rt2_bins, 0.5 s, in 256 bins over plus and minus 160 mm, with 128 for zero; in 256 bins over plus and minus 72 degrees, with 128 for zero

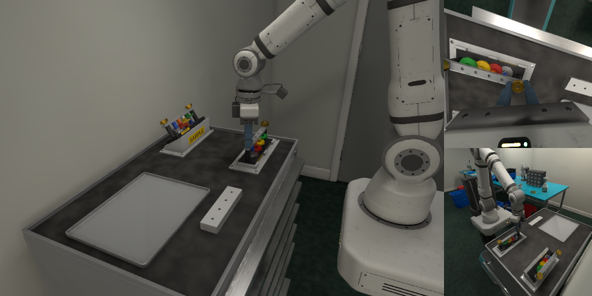R 452 -11 81, 0 0 -100, -35 94 0, 25. Base. Camera 207 726 457, 36 -81 -46, -92 -40 -2

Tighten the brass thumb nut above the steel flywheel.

0 128 128 128 128 128 127 161 128 128 128
